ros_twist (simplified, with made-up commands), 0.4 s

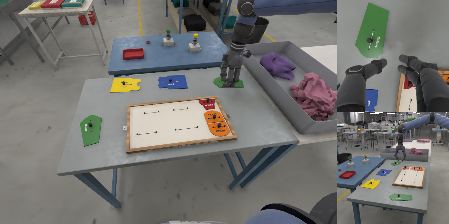R 752 -412 78, -1 1 -100, -100 1 1, 28, tips 0 -26 176, 15 25 179, -15 24 178. Base. Camera 133 -19 605, 65 -9 -76, -15 -99 0

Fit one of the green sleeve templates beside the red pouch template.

twist: {linear: {x: 0.157, y: -0.099, z: -0.014}, angular: {x: -0.01, y: -0.01, z: -0.04}}
gripper: {position: 0.028}
thumb: {thumb_x: 0.000, thumb_y: 0.000, thumb_z: 0.000}
index: {index_x: 0.000, index_y: 0.000, index_z: 0.000}
middle: {middle_x: 0.000, middle_y: 0.000, middle_z: 0.000}
cmd_vel: {linear: {x: 0.000, y: 0.000}, angular: {z: 0.000}}
